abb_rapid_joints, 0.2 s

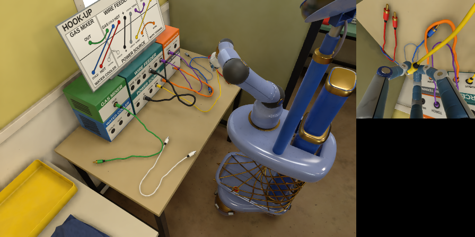R joints -65 46 -103 134 -116 -42 60, 428 -156 982, 34 -34 -87, 71 71 0, 9, tips 0 -18 149, 5 8 147, -5 8 146. Torso joints 501. Base. Camera -32 928 1911, 36 -53 -76, -85 -52 -4
MoveAbsJ [-65.4,46.1,-102.7,134.5,-115.7,-41.7,60.2], vmax, fine, tool0;
g_MoveTo 8.8;
Set_thumb [0.0,-18.3,148.5];
Set_index [4.9,8.2,146.5];
Set_middle [-5.2,7.8,146.1];
Set_torso [500.7];
Set_base [0.0,0.0,0.0];

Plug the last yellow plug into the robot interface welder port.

MoveAbsJ [-53.6,35.9,-94.8,125.4,-116.7,-41.2,43.9], vmax, fine, tool0;
g_MoveTo 40.7;
Set_thumb [-1.0,19.7,123.5];
Set_index [-25.3,-22.4,109.5];
Set_middle [27.7,-16.1,110.5];
Set_base [0.0,-0.1,0.0];
